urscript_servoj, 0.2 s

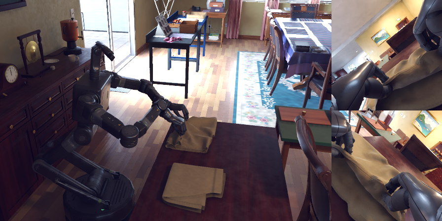R joints 79 32 -71 104 35 -83 66, 589 -99 49, 11 0 -99, 99 0 11, 0, tips 17 46 120, 21 62 126, 4 59 125, -13 54 122, -28 55 109. L joints 73 37 -77 108 3 -57 74, 623 67 60, 55 -14 -82, -80 20 -57, 0, tips 16 -39 125, 21 -53 126, 9 -52 127, -13 -47 122, -27 -49 110. Torso joints 182. Base. Camera 625 -1789 1026, -6 90 -44, 100 7 0
servoj([1.3845, 0.5615, -1.2459, 1.8131, 0.6135, -1.4504, 1.1551]) # right
rq_move(255) # right
set_thumb([0.017, 0.046, 0.120]) # right
set_index([0.021, 0.062, 0.126]) # right
set_middle([0.004, 0.059, 0.125]) # right
set_ring([-0.013, 0.054, 0.122]) # right
set_little([-0.028, 0.055, 0.109]) # right
servoj([1.2692, 0.6435, -1.3428, 1.8830, 0.0506, -0.9934, 1.2874]) # left
rq_move(255) # left
set_thumb([0.016, -0.039, 0.125]) # left
set_index([0.021, -0.053, 0.126]) # left
set_middle([0.009, -0.052, 0.127]) # left
set_ring([-0.013, -0.047, 0.122]) # left
set_little([-0.027, -0.049, 0.110]) # left
set_torso([0.182])
set_base([0.000, 0.000, 0.0000])

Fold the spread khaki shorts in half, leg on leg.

servoj([1.3620, 0.6051, -1.2745, 1.8925, 0.5250, -1.3966, 1.1977]) # right
set_thumb([0.019, 0.067, 0.109]) # right
set_index([0.020, 0.041, 0.118]) # right
set_middle([0.004, 0.049, 0.121]) # right
set_ring([-0.013, 0.054, 0.121]) # right
servoj([1.2338, 0.6606, -1.3374, 1.8836, -0.0201, -0.9334, 1.3176]) # left
rq_move(254) # left
set_thumb([0.019, -0.077, 0.106]) # left
set_index([0.019, -0.032, 0.117]) # left
set_middle([0.005, -0.039, 0.120]) # left
set_torso([0.183])
